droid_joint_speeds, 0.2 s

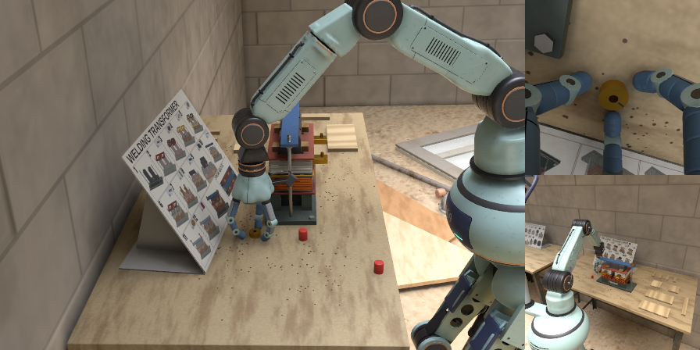R joints -3 43 87 0 42 -66, 555 27 15, 1 0 -100, 35 94 0, 43, tips 0 -30 147, 26 15 146, -26 15 146. Torso joints 289. Base. Camera 655 1386 802, -8 -90 -43, -99 11 -4

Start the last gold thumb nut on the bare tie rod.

[0.00, 0.00, 0.00, 0.00, 0.00, 0.00, 0.84, 0.000, 0.060, 0.000, -0.045, -0.026, 0.000, 0.048, -0.033, 0.000, 0.000, 0.000, 0.000, 0.00]
